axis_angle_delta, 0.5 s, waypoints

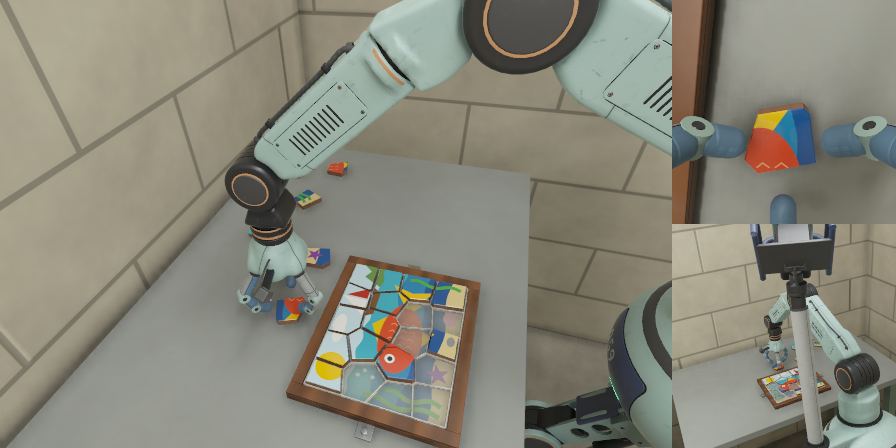R 575 64 29, -2 1 -100, 96 -28 -2, 52, tips 0 -34 135, 30 17 136, -30 17 135. Base. Camera 315 467 580, 29 -71 -64, -94 -33 -5

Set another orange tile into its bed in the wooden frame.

position: 0.0 0.2 -2.2; rotation: -0.06 0.11 -0.99 1.7; gripper: 5.2; thumb: 0.0 0.0 0.0; index: 0.0 0.0 -0.1; middle: 0.0 0.0 0.0
